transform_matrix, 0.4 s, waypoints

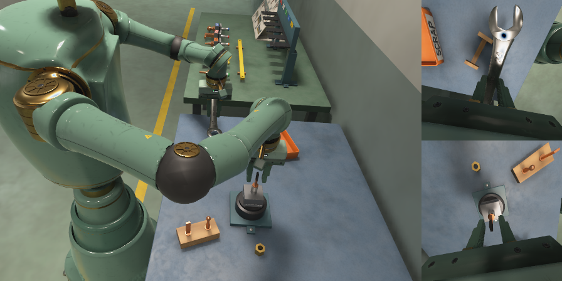R 503 -220 150, 1 1 -100, -99 15 0, 30. L 423 116 122, 0 1 -100, -99 10 0, 23. Base. Camera 296 -739 740, 11 75 -65, 99 -10 5
right matrix: -0.147 -0.989 0.006 0.503 -0.989 0.147 0.010 -0.220 -0.011 -0.004 -1.000 0.150; gripper: 0.030
left matrix: -0.105 -0.994 -0.004 0.423 -0.994 0.105 0.005 0.116 -0.005 0.005 -1.000 0.122; gripper: 0.023
base: 0.000 0.000 0.000

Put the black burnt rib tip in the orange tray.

right matrix: -0.147 -0.989 0.007 0.502 -0.989 0.147 0.010 -0.220 -0.011 -0.005 -1.000 0.149; gripper: 0.000
left matrix: -0.105 -0.994 -0.004 0.423 -0.994 0.105 0.005 0.116 -0.004 0.005 -1.000 0.123; gripper: 0.000
